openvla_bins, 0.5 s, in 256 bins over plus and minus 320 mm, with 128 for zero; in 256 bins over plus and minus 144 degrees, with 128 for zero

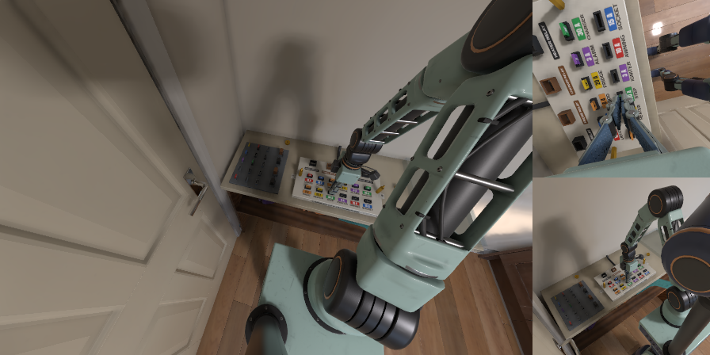R 278 49 733, 0 54 84, -26 81 -52, 3. Base. Camera 702, 0 -54 -84

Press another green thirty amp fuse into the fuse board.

128 129 129 128 128 128 0 128 128 128
